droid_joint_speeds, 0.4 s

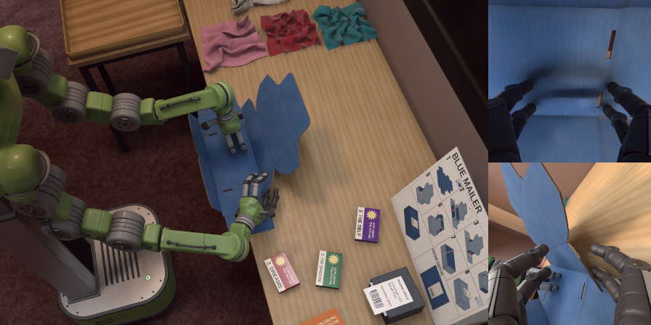R joints 20 1 52 30 104 -85 81, 660 -160 834, 59 78 -21, 30 -45 -84, 56, tips 19 -35 147, 18 36 146, -18 37 146, -18 -36 146. L joints -13 21 34 53 44 -127 -32, 613 74 779, 10 -1 -99, 0 100 -1, 100, tips 19 58 147, 18 -57 147, -18 -58 147, -18 58 147. Torso joints 613. Base. Camera 529 -974 2398, 5 50 -86, 97 -24 -9

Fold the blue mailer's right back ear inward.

[-0.25, -0.97, 0.69, 0.56, -0.50, 0.71, 0.53, 0.56, 0.000, 0.000, 0.000, 0.000, 0.000, 0.000, 0.000, -0.003, 0.001, 0.000, 0.000, 0.000, 0.00, 0.00, 0.00, 0.00, 0.00, 0.00, 0.00, 0.20, 0.000, 0.000, 0.000, 0.000, 0.000, 0.000, 0.000, 0.000, 0.000, 0.000, 0.000, 0.000, 0.000, 0.000, 0.000, 0.000]
